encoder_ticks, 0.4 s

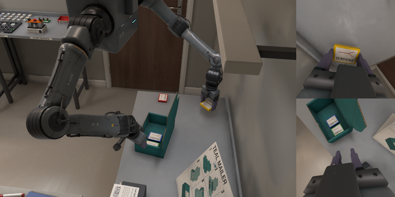R joints 5 71 -64 124 -25 -27 33, 218 -215 191, 14 40 -91, 95 -32 0, 32. L joints 31 32 -53 63 -61 -39 -30, 454 278 88, 0 0 -100, -83 56 0, 73. Torso joints 748. Base. Camera 526 -1009 1169, -25 72 -64, 94 33 0
2104,2851,1314,3454,1767,1741,2421,32,2403,2409,1450,2759,1352,1605,1705,73,748,0,0,2048

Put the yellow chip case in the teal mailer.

2100,2853,1312,3456,1771,1740,2419,32,2400,2410,1449,2762,1352,1605,1706,71,748,-12,-1,2048
